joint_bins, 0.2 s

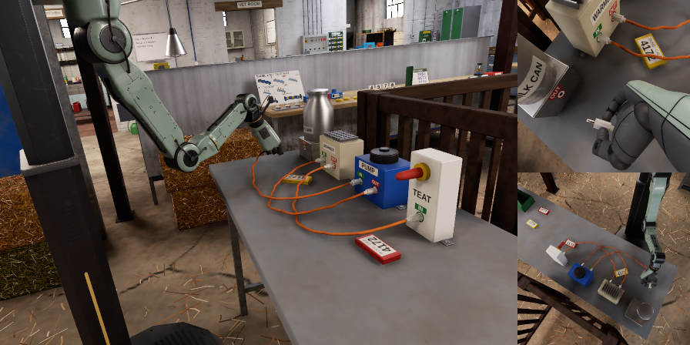R joints -12 20 98 -6 -93 122, 705 126 73, 55 55 -63, -1 -75 -66, 4, tips 23 39 128, 24 70 131, 8 54 76, -14 52 67. Torso joints 680. Base. Camera -130 -1016 482, 51 79 -34, 82 -57 -9

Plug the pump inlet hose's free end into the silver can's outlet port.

133 141 104 132 128 150 0 128 131 126 128 126 126 128 128 128 128 128 128 128 128 128 128
